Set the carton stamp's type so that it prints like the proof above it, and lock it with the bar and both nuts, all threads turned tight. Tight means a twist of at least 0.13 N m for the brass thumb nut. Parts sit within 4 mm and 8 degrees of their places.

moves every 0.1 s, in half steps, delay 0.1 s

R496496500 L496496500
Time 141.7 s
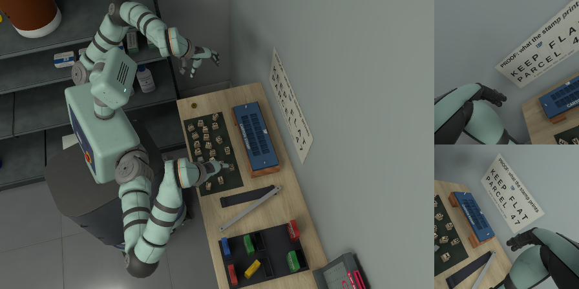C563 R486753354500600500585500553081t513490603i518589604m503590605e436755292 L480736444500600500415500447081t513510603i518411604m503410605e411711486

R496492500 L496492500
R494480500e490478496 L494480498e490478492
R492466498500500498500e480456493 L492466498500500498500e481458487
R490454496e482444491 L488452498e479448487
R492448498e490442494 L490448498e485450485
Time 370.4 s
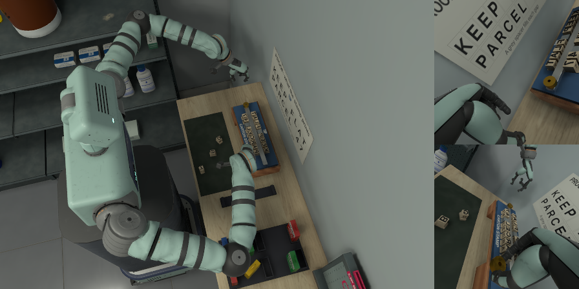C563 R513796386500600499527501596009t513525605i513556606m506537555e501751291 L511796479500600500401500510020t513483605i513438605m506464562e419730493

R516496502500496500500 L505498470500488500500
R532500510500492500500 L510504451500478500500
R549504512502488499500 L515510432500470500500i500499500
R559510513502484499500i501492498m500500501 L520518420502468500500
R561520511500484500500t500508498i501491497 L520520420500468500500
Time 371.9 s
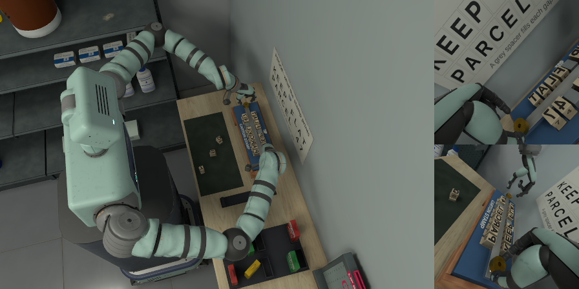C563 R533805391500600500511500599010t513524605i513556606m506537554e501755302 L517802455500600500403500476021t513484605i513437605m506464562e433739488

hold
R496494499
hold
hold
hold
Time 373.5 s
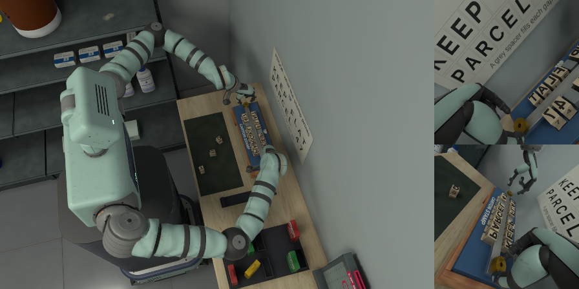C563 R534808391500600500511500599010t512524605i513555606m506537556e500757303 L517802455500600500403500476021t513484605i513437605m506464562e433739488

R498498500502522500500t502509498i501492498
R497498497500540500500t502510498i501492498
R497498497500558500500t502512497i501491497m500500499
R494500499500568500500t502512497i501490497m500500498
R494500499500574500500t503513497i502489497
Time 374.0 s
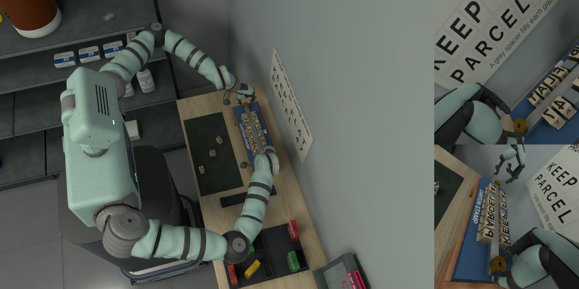C563 R534808390500600500545500590009t512524605i513554605m506537555e500756300 L517802455500600500403500476021t513484605i513437605m506464562e433739488

R496498499500572500500
R496498499500566498500
R496498501500548498500
R498498501500530500500
R498498501500516500500
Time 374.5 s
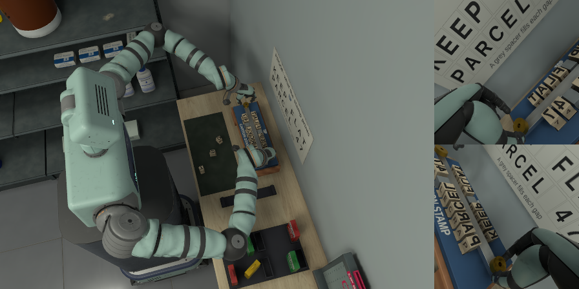C563 R534808390500600500585500552009t512524605i513554606m506537553e499759305 L517802455500600500403500476021t513484605i513437605m506464562e433739488

hold
hold
Rt503510498i501492498 L499500498
Rt501503499i500497499 L499504498
R498498501500502500500t500499500i500501500 L498508500
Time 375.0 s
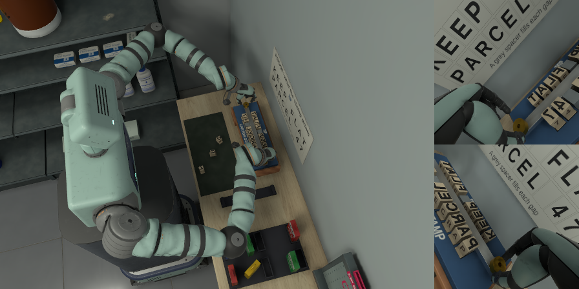C563 R534808390500600500588500548009t512524605i513554606m506537553e499760305 L517802455500600500403500476021t513484605i513437605m506464562e433740488

R496498501500508500500t500499500i500501500 L498514500
R496498501500516500500t500499500i500502500 L499518498
R496498501500522500500t501498500i500502500 L499516498
R496498501500524500500t502494500i501505500m500500501 L500510498
R495496503500524500500t502492500i500507500m500499505 L498504500
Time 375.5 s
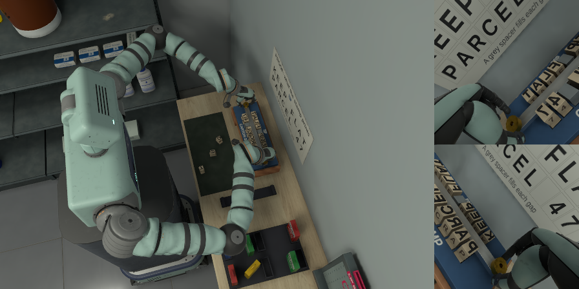C563 R533808391500600500593500536014t511521605i513557606m506537553e498761309 L517807455500600500403500476021t513484605i513437605m506464562e433742487

R498496501500520500500t501495500i500505500m500500505 L498500500
R498496500500512500500m500500505 L499498498
Rt501500500m499500505
hold
Rm500500503
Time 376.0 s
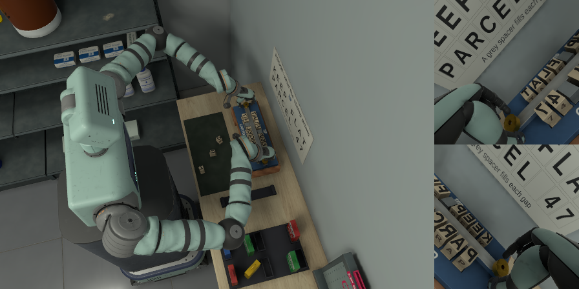C563 R533808391500600500597500524022t512515605i513563606m505537560e498762311 L518808455500600500403500476021t513484605i513437605m506464562e433743487

hold
R497498497t500501500m500500501 L497496497
R489498493 L488496497
R484500488 L483498496
R484500480 L484498488
R488498472 L487496476
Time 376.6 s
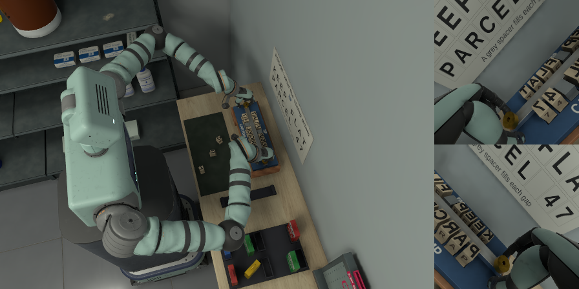C563 R531808390500600500597500524022t513516605i513565606m505536562e497763308 L515808455500600500403500476021t513484605i513436605m506464562e432743487

R482496475i500497499 L480496474i500503500
R473496483i500495499 L472496481i500505500
R468496496 L468496494i500506500
R467496508i501494500 L469496509i500506499
R474496520i501495500 L476498523i500505499
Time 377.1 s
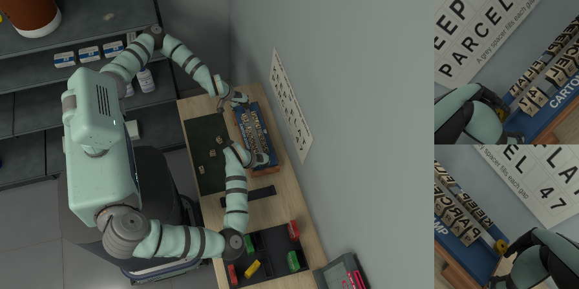C563 R526808385500600501597500524021t513516605i512564605m505536562e496765305 L510808450500600500403500476021t513484605i513437606m506464562e429742489

R486498530 L489498528i499503499
R503500530 L503498528i499500500
R517498523i501501500 L517498523i499498501
R526496511i500502500 L526498511i500496501
R529498499i500504500 L529496499i500495501e525500490
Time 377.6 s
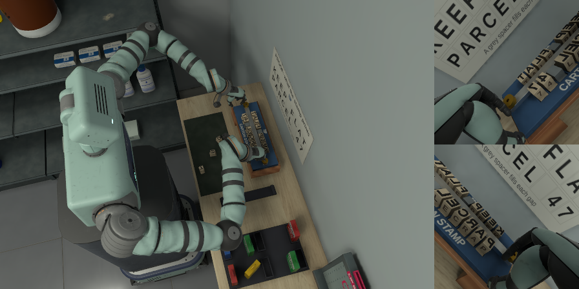C563 R525808393500600500597500524019t513516605i514559605m505536562e496764312 L510808458500600500403500476018t513484605i512442605m506464562e427741490

R526498488 L526496486500502500500i500494501
R522496477i499505501 L520496476i500495500
R511496466i498505501 L508496469
R495498462i498501500 L494496466
R481498470i498498500 L481494470i501502500
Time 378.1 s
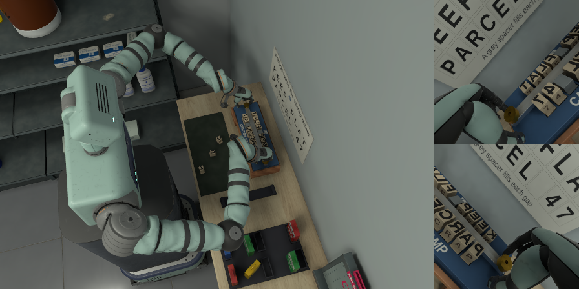C563 R531808389500600500597500525023t513516605i513567606m505536562e497764307 L515808454500600500403500476023t513484605i512432605m506464562e432742487

R472496481i499496500 L472494481i501504500
R468496496i500495500 L468496496i501506500
R467496510i501494500 L468498511i500507500
R474496520i501493499 L476498521i500506499
R486498530500500500500e501496529 L487498528i499504499
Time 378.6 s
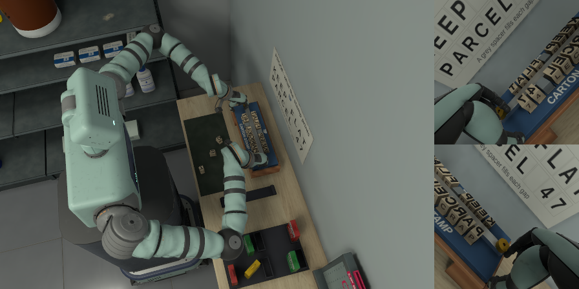C563 R524808386500600501597500524021t513516605i512563606m505536562e496766307 L508808451500600500403500477020t513484605i514438606m506464562e428741490

R505498530 L503498530
R516498525i501500500 L516498525i499499500
R526498511i501502501 L526498513
R529498499i500504501 L529498499i499495501
R526496486i500504501 L526498486i500494501
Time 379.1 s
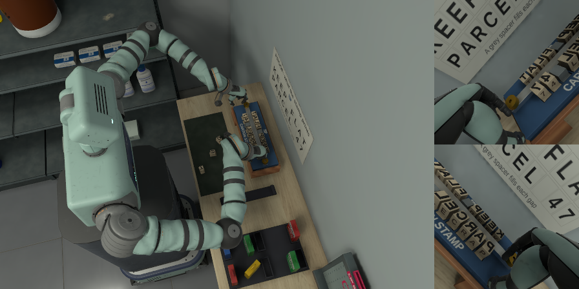C563 R527808393500600500597500524019t513516605i514558605m505536562e497764312 L511808458500600500403500477018t513484605i513442604m506464562e429741489

R520496476i499505500 L520496476i500494501
R510498468i498504500 L509496465
R495498464i498500500 L495496462i501500500
R481496468 L481496468
R470496480i499496500 L469496482i502504500
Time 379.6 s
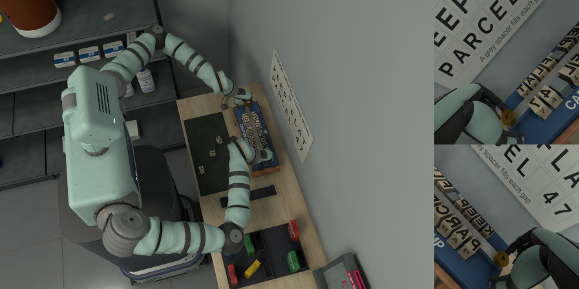C563 R530808387500600501597500524023t513516605i512567606m505536562e497764306 L515808452500600500403500476023t513483605i512433605m506464562e432743487

R468496498i500495499 L466496496i501505500
R468496511i500494499 L469498509i500507500
R476496521i501494499 L478498521
R487496528i501496500 L489498528i499503500
R503498530 L503498530
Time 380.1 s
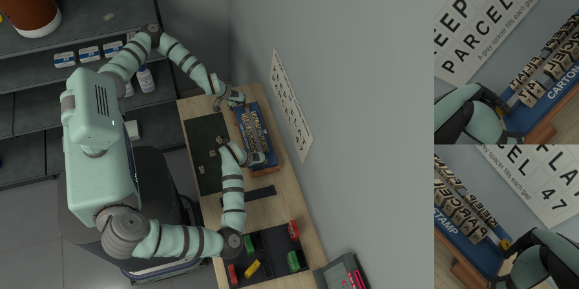C563 R523808388500600500597500524020t513516605i512561605m505536562e496766308 L508808453500600500403500477020t513484605i514440606m506464562e427741490

R515498524i501500501e506488526 L515498522i499499500
R526498513i501502501 L526498513i499497500e518496494
R531498500i500503501 L531498500i499495500
R526496486i500504500 L526496486i499494500
R522496479i499505500 L522494477i500494500
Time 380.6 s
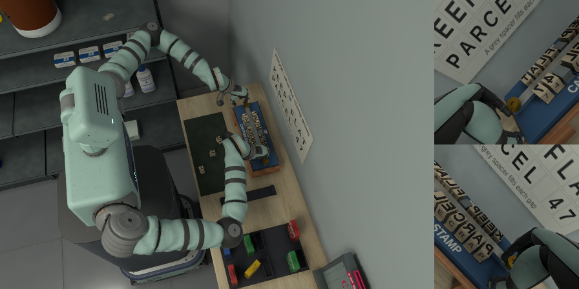C563 R529808393500600500597500524019t513516605i514559606m505536562e497763312 L513808458500600500403500476019t513483605i512440605m506464562e430741489

R521496481i498504500 L519494480i501497500
R517496490 L517494490
R509496496i499500500 Li501501500
Ri500499500 L500496500
R498496501 Li500502500
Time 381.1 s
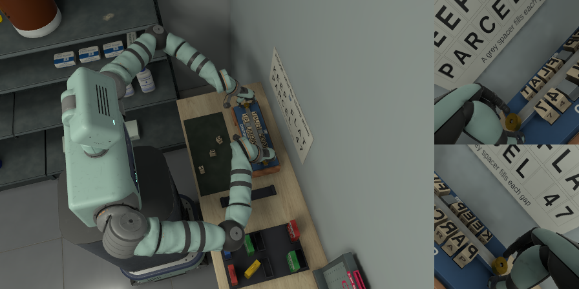C563 R533808390500600500597500524021t513516605i512564606m505536562e497762311 L517808455500600500403500477021t513483605i513436605m506464562e433742487

hold
Ri500499500
R491500496 L493498494
R485500492 L488500491
R486498482 L486498482
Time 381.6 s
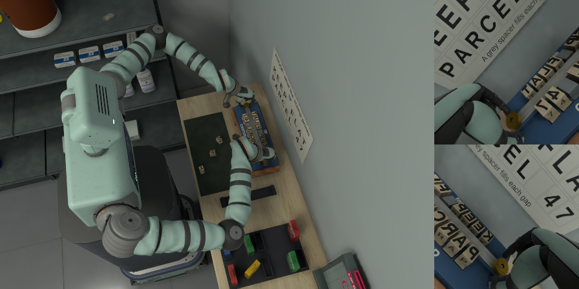C563 R532809391500600500597500524021t513516605i513563606m505536562e497763310 L517808455500600500403500477021t513484605i513437605m506464562e433742487

R488498474 L487498476
R482498475i500497499 L480498474
R474498481i500496499 L472496481i501503500
R468496494 L468496494i500505500
R467496508i501494500 L469498509i500507500
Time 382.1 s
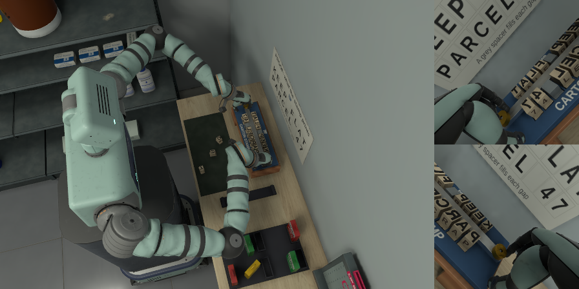C563 R529809386500600500597500524023t513516605i512566605m505536562e497764305 L513808450500600500403500477023t513484605i513433606m506464562e432743488

R474496522i501494500 L476498521i499506500
R484496531 L486498532i499504499
R502498532i501499500 L502498532
R516500527i501501500 L518500527i499499500
R528498513i501503500 L529498517i499496501
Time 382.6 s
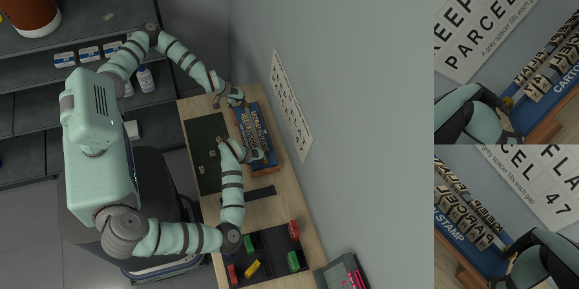C563 R524809392500600500597500524018t513516605i513557605m505536562e496765312 L509808456500600500403500477018t513484605i513443604m506464562e427741490

R531498500i500504501e506484508 L533498506i499494501
R526498486i499505501 L533498490i499494501
R522496479i499506501 L531496477i500494500
R521496483i498505500 L519492480i500498500
R516494492
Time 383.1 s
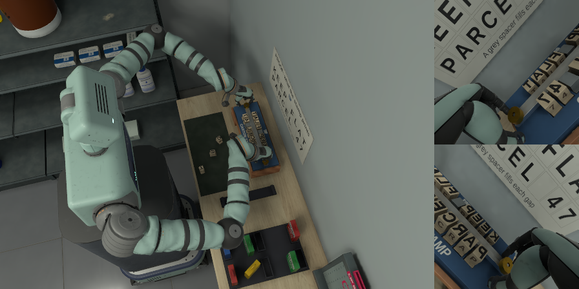C563 R532809391500600500597500524021t513516605i514563606m505536562e497763311 L518808456500600500403500477021t513483605i512437605m506464562e433742487

R509492498i499500500 L499494498
Ri500499500
Ri500498500
hold
R499498498 L499496498
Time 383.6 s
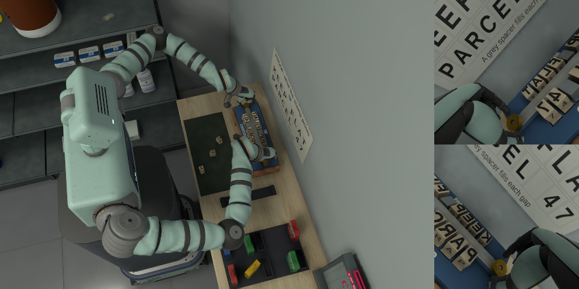C563 R534808391500600500597500524021t513516605i513563605m505536562e497762311 L518808456500600500403500477021t513483605i512437605m506464562e433742487

hold
hold
R499498498 L499494498
hold
L499496498
hold
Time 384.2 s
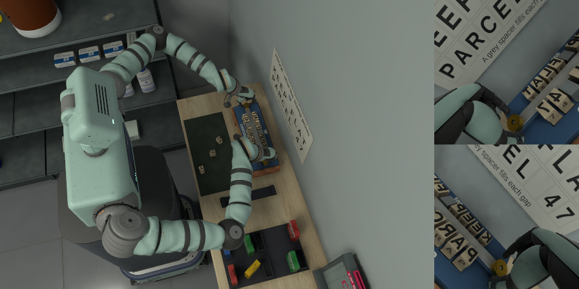C563 R534808391500600500597500524021t513516605i513563605m505536562e497762311 L518808456500600500403500477021t513483605i512437605m506464562e433742487

hold
L489498493
L482500489
L484500482
L488498474
L482498475i501503500
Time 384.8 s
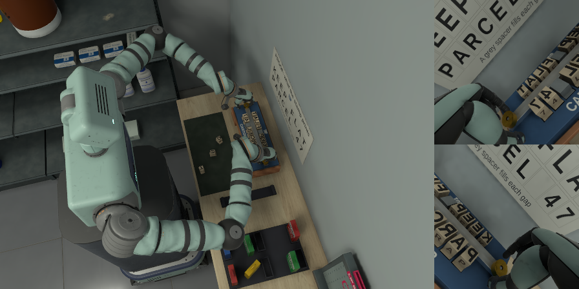C563 R534808391500600500597500524021t513516605i513563605m505536562e497762311 L515808452500600500403500477022t513483605i512434606m506464562e433743487

L471498483i501505500
L468496494i501506500
L469496507
L476498521i500505499
L489498528i499503499e488486507
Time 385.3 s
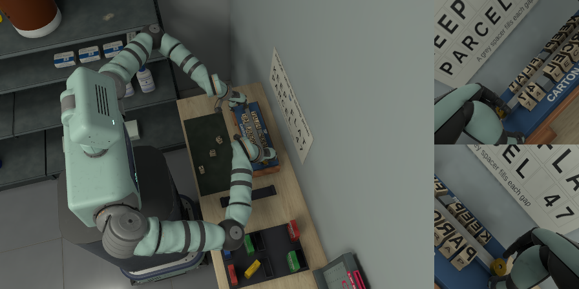C563 R534808391500600500597500524021t513516605i513563605m505536562e497762311 L508808452500600500403500477019t513484605i514440605m506464562e428742489

R498498500 L503498528
L517496523i499498500
L527496517i499496501
L533496508i499493501
L537498491i499490502
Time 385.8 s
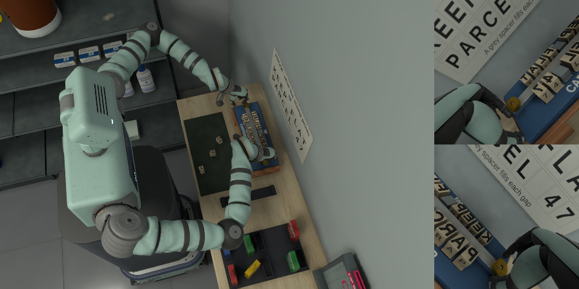C563 R533808391500600500597500524021t513516605i513563605m505536562e497762311 L512808458500600500403500476016t513483605i513447604m506464562e429740489

L537496476i499487502
L525494473i499485502
L513494483i500489500
L501492494i501500500
Li501504500
